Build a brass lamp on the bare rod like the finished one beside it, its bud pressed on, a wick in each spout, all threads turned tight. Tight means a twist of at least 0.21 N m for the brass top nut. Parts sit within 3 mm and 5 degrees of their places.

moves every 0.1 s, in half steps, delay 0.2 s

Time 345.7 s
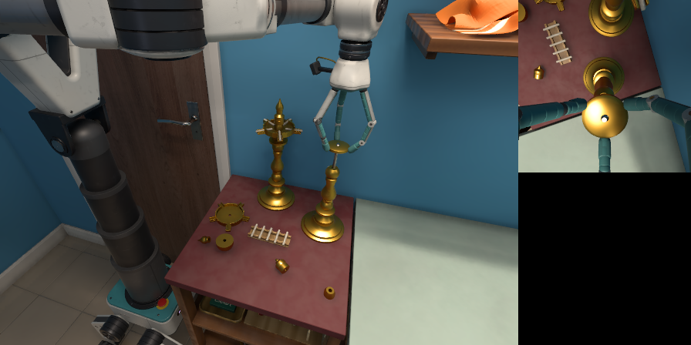C538 R550590390502600500592499538050t500470699i527516699m472516699e474512337

hold
hold
R499498504i478490493m523491493
hold
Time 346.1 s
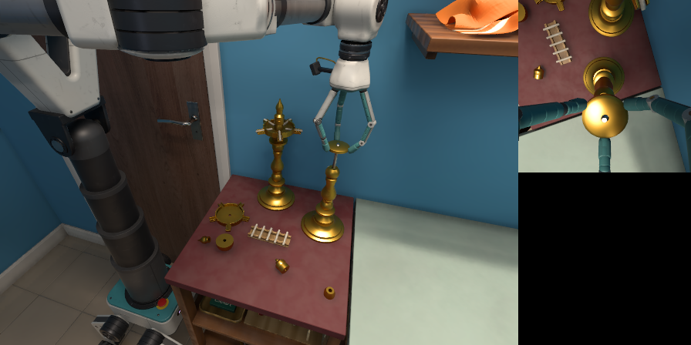C538 R550590390502600500592499538050t500470699i527517699m472516699e474512337

hold
hold
R499494504
R499490504
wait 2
R499496504
R499498504
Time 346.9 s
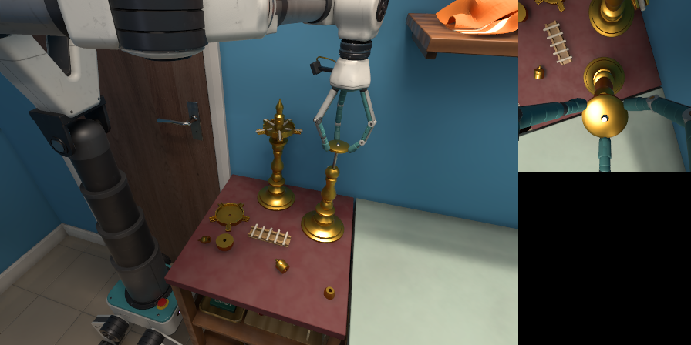C538 R550589390501600500592499538050t500470699i527516699m473516699e474512337

R499500504
R499502504
hold
R499504504
R499504504
R499506504
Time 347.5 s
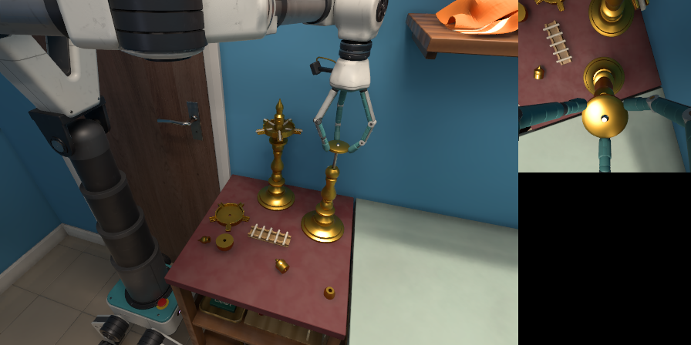C538 R550590390501600500592499538050t500470699i527516699m473516699e474512337

R499506504
R498498502
R499498504
hold
R499498504
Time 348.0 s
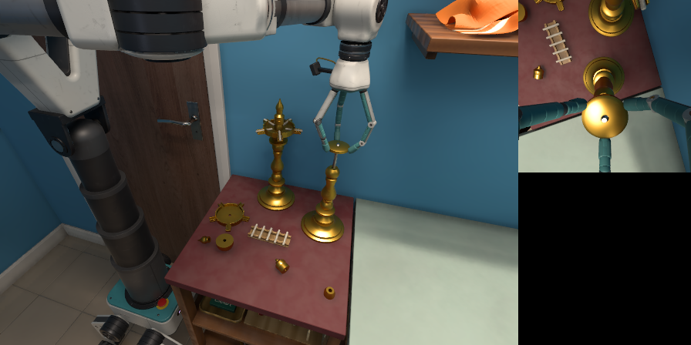C538 R550590390502600500592499538050t500470699i527516699m473516699e474512337

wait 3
R499496504498500500500
R499492506
R499490506
hold
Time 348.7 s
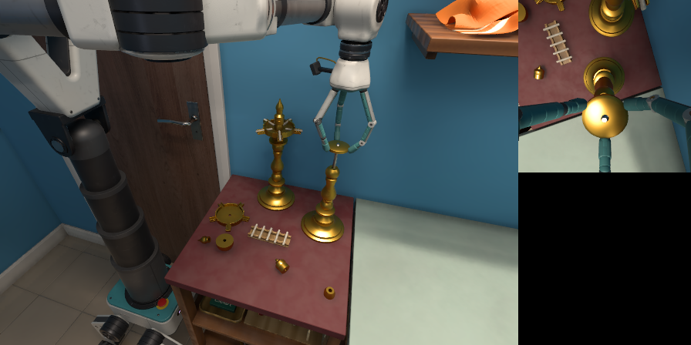C538 R550590390501600499592499538050t500470699i527516699m473516699e474512338

R499494506
R499496506
R499500506
hold
R499502506
R499504504
hold
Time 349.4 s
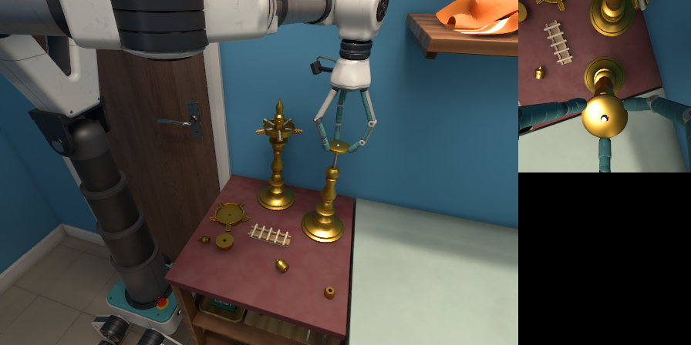C538 R550590390501600499592500538050t500469699i527516699m473516699e474512338

R499506504
hold
R498498502
R499498504
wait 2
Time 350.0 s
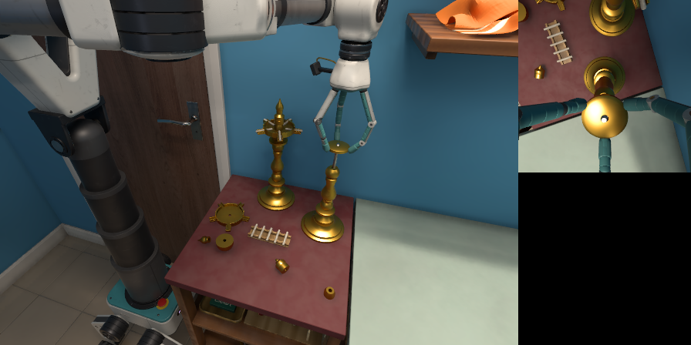C538 R550590390501600499592499538050t500469699i527516699m473516699e474512338

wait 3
R499496506
R501492506498500502500
hold
R501492506
R499494506
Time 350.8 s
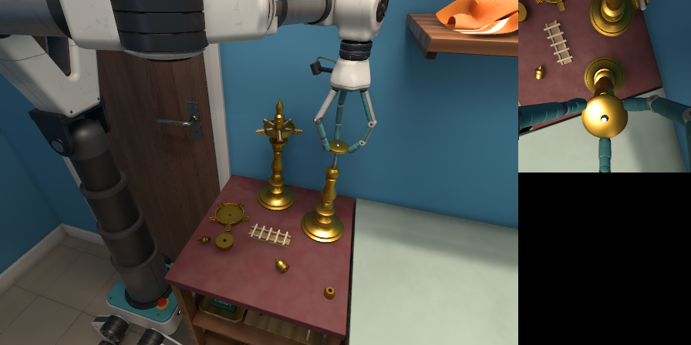C538 R550590390501600499592500538050t500469699i527516699m473516699e474512339

R499496506i479492495
R499498506
R499500506
hold
R499502504
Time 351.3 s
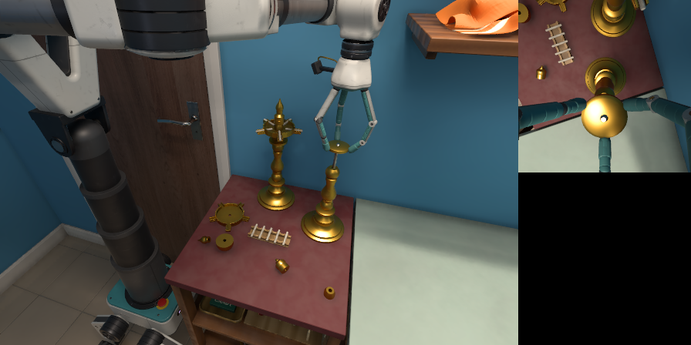C538 R551590391500600498592501538050t500469699i526516699m473516699e474512340

R499504504
hold
R499506506
R499498504i479490494m523490494
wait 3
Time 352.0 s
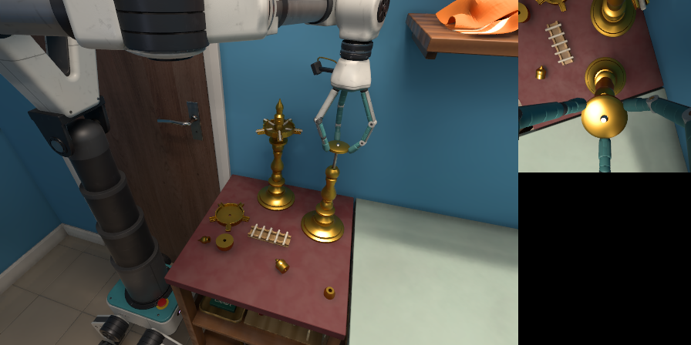C538 R550590391500600498592501538050t500469699i526516699m472516699e474512340

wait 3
R499496506
R501492506
hold
R501492506
R499494506
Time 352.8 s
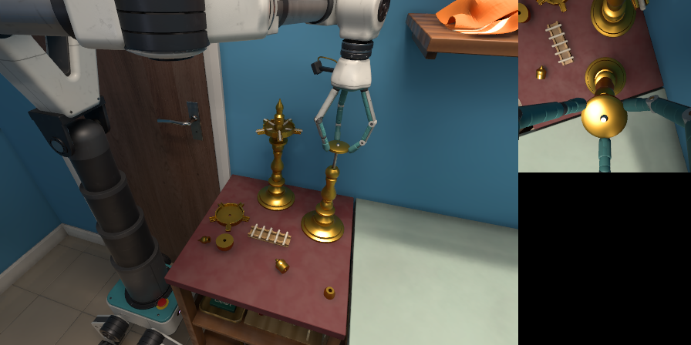C538 R551590391500600498592501538050t500469699i526516699m472516699e474512340

R499496506
R499498506
R499500506
R499502506
hold
R501504506i480490494m523490493
R501506506
hold
R499498504
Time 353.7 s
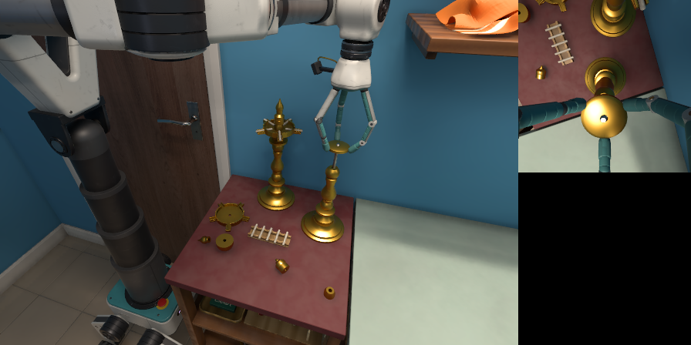C538 R551590391500600498592501538050t500469699i526516699m472516699e474513340

hold
hold
hold
hold
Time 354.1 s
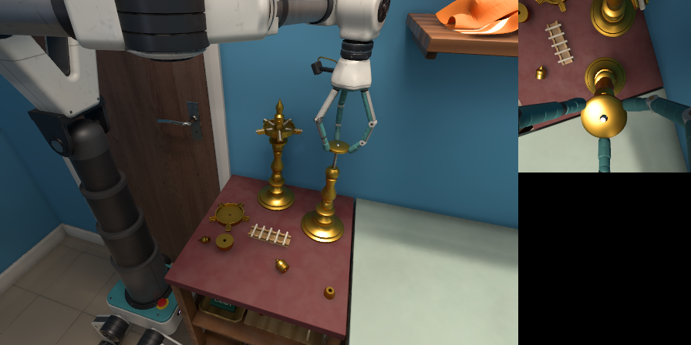C538 R551590391500600498592501538050t500468699i526516698m472516699e474513341

hold
hold
R499496506
R500492508
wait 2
Ri481490495m522490494
R499496506
R499498506
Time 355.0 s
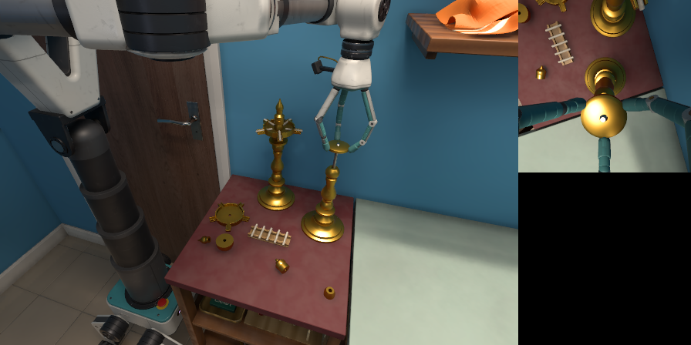C538 R551590391500600498592501538050t500468699i526515699m472516699e474513341

R499500506
R499502506
R499504506
hold
R499506506
hold
R499508506
R499498506
hold
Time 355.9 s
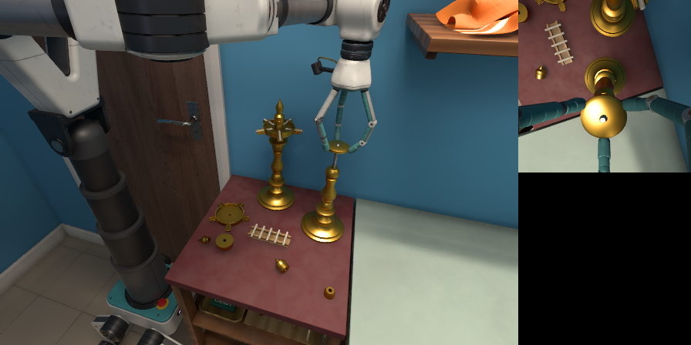C538 R551590391500600498592501538050t500468699i526515698m472515699e474513341

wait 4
R500496508
R500494508
R502492508
hold
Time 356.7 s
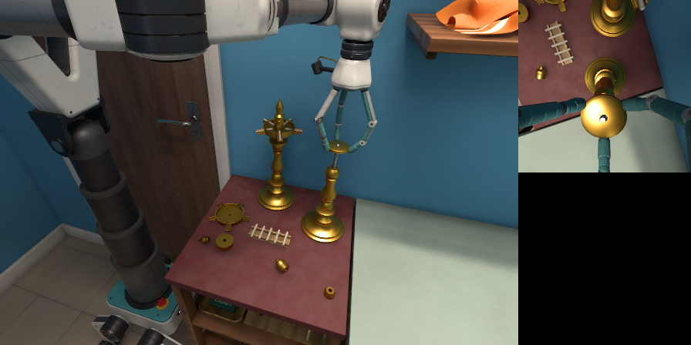C538 R551590391500600498592501538050t500468699i526515699m472515699e474513341

hold
R499496506
R499500506
hold
R499502506
R499504506
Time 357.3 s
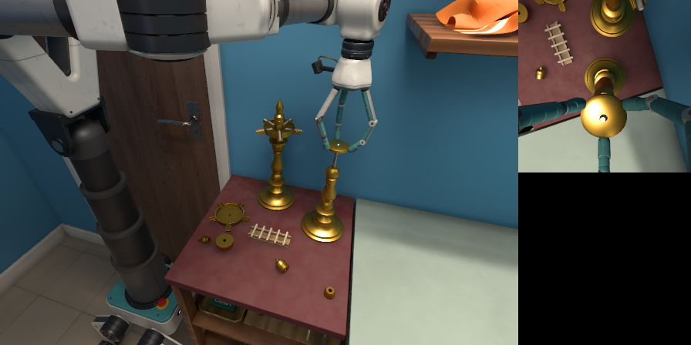C538 R551590391500600498592501538050t500468699i526515699m472515699e474513341

hold
R499506506
R499508506
hold
R499498504
Rt499516496i482490495m522489494
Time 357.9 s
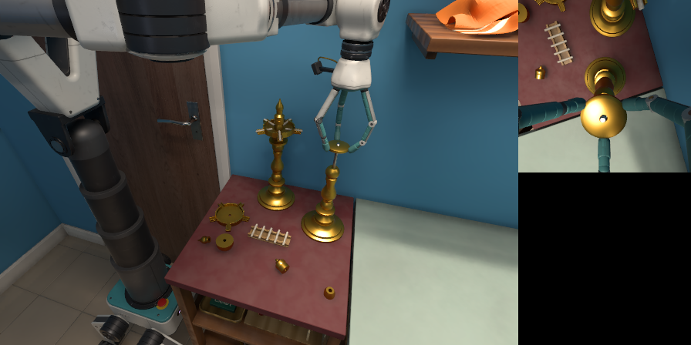C538 R551590391500600498592501538050t500468699i526515699m472515699e475513341

hold
hold
hold
hold
R499498504
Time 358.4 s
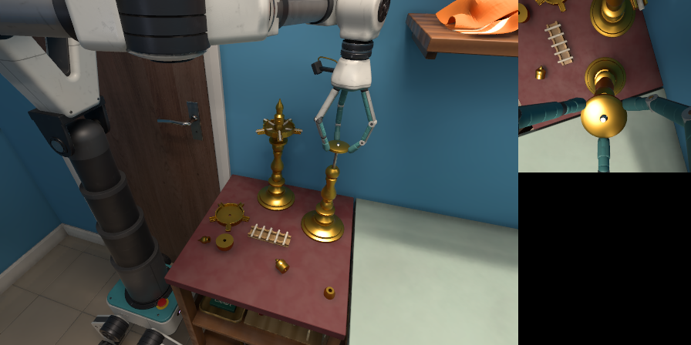C538 R551590391500600498592501538050t500468699i527515699m472515699e474513341

R496496503
R496496499
R495494497t499516496m523490493
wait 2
Rt499514497i480489494
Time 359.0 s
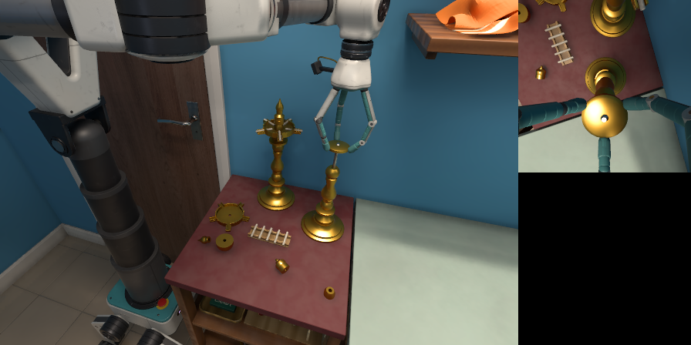C538 R551590391500600498592501539050t500469699i527516699m473516699e474513340

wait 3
R496496501
R496498501
R496500501t499514497i479490494m522488493
R496502503
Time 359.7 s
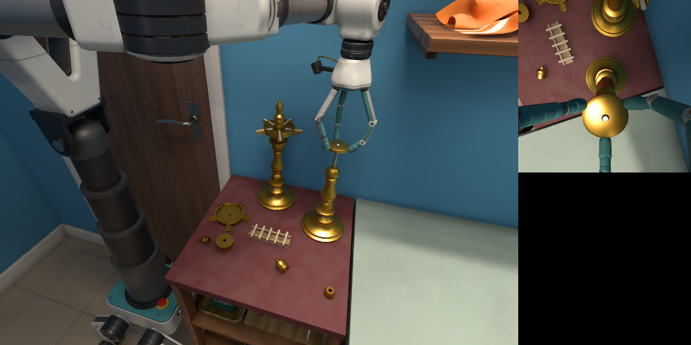C538 R550589390500600498592501538050t500470698i528516699m473516699e474513339

R498504502
R498504502
R498504502
R496506503
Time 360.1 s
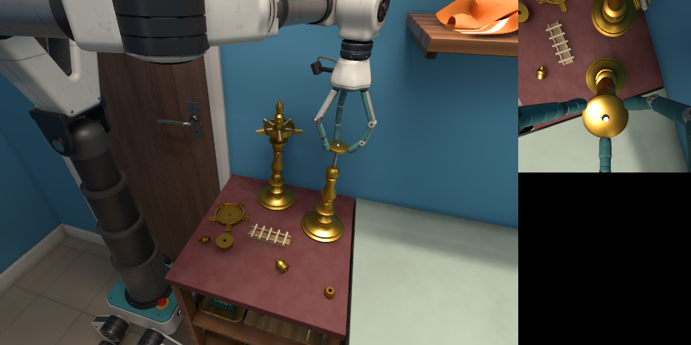C538 R550590390500600498592501538050t500470698i528516699m473516698e474513339

R498508502t499514497i478491494m521488494
R498498502
hold
hold
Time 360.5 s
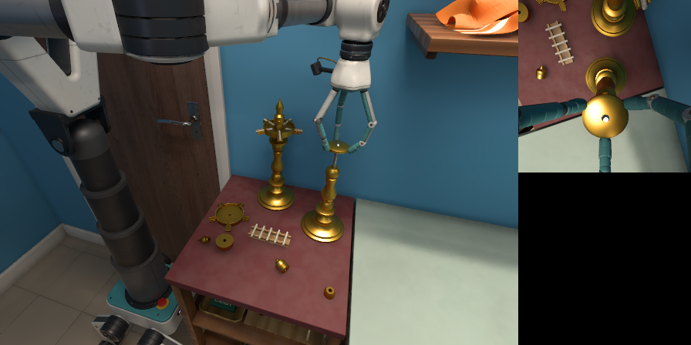C538 R550590390500600498592500538050t500470698i528516699m473516698e474513339

hold
hold
hold
R498496502
R499494504
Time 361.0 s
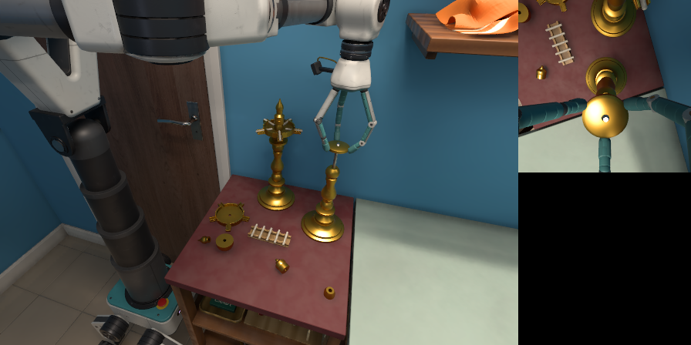C538 R550590390500600498592501538050t500470698i527517699m473516699e474513339

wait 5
R496498503
R496500503
R496502503
hold
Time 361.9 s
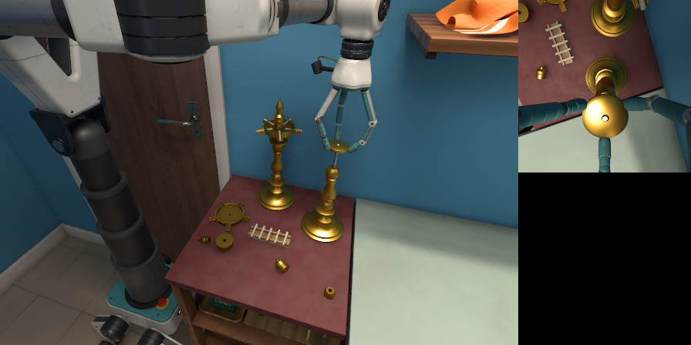C538 R551589390500600498592501538050t500470698i527517699m473516699e474513339

R498504502i479489494m522490494
R498504502
R498504502
R496504503t499513498i478490494m523489494
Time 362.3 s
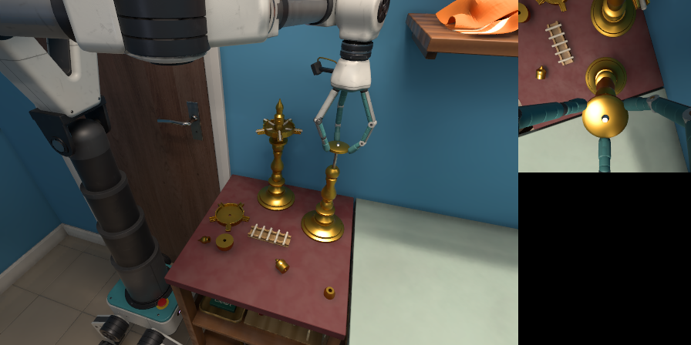C538 R550590390500600498592501538050t500470698i527517699m473516699e474513339

hold
hold
R498498502
R498498502
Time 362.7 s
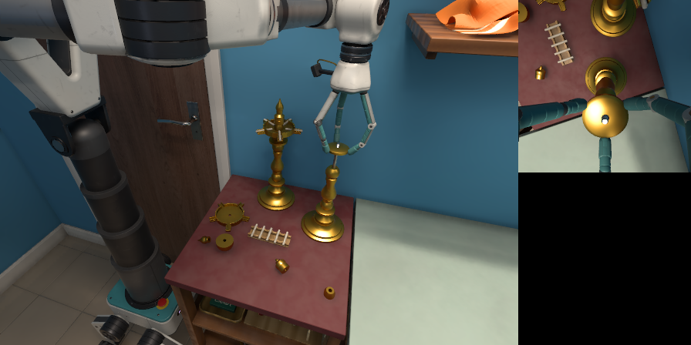C538 R550591390500600498592501538050t500470699i527516699m473516699e474514339

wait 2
R496512503
R496530503
R496552503
R498564502
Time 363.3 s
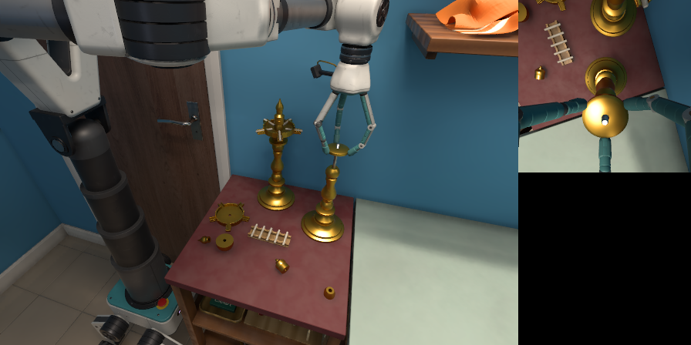C538 R550592390500600498592501538050t500470699i527517699m473516699e474514339

R498560502
R499548504
R498528502
R498514502
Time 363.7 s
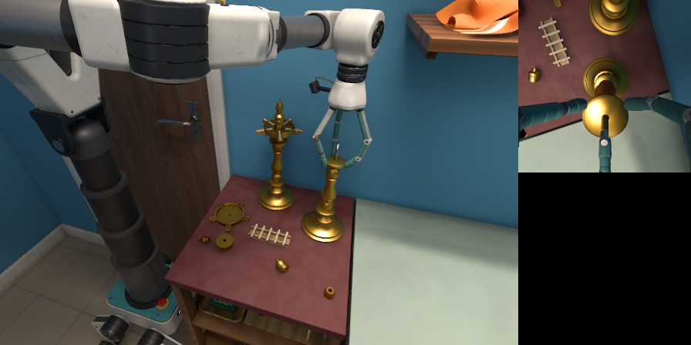C538 R550602390500600498592501538050t500470699i527516699m473516699e474520340

hold
hold
R496500503t499510498i483493496m517491496
R496496503t500503499i494498499m506497499
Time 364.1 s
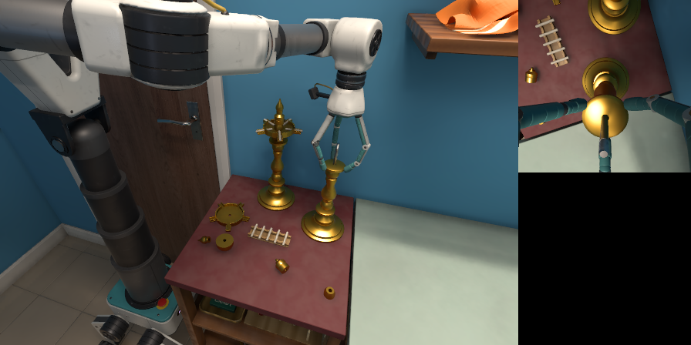C538 R550604390500600498592501538050t500470699i527516699m473516699e474522341

R492486502t500499500i501500500m499500500
R486474501t500498500i501500500m499501500
R471462496t500498500i502501500m499501500e498474464
R447460491500500502500t500497500i502501500m499501500
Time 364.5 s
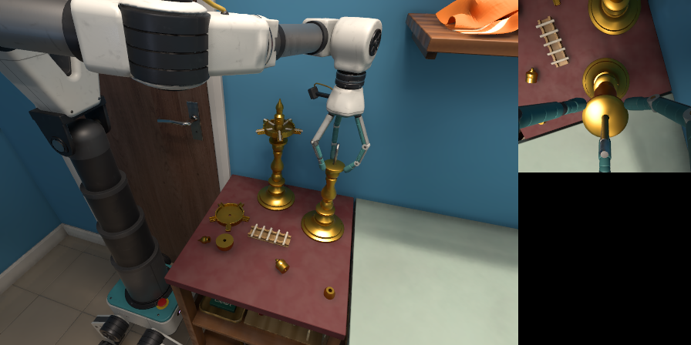C538 R550604390500600498592501539053t500468699i529517699m471517699e474522340

R412478480t500495500i504502500m497502500
R379504470t500495500m497502500
R360536464m497501500
R351564462501500504500
